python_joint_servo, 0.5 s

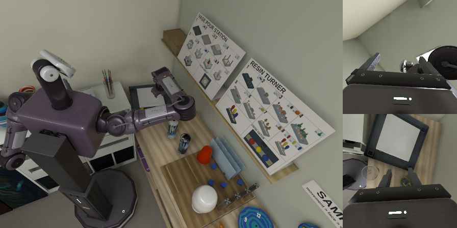R joints 141 67 -142 114 -58 6 -97, 511 -312 248, 37 13 -92, 74 -64 21, 46. L joints -43 13 -13 136 8 89 99, 230 185 429, 0 0 100, -95 32 0, 110. Torso joints 823. Base. Camera -386 -487 1174, 63 5 -78, 19 -98 9
right.servo_j([2.468, 1.170, -2.486, 1.994, -1.012, 0.098, -1.701])
right.gripper.move(0.046)
left.servo_j([-0.755, 0.222, -0.225, 2.367, 0.136, 1.559, 1.720])
left.gripper.move(0.110)
torso.move(0.823)
base.move(0.000, 0.000, 0.000)

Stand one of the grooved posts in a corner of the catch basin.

right.servo_j([2.470, 1.173, -2.486, 1.996, -1.013, 0.097, -1.702])
left.servo_j([-0.756, 0.223, -0.226, 2.369, 0.136, 1.560, 1.718])
base.move(-0.009, -0.060, -0.282)
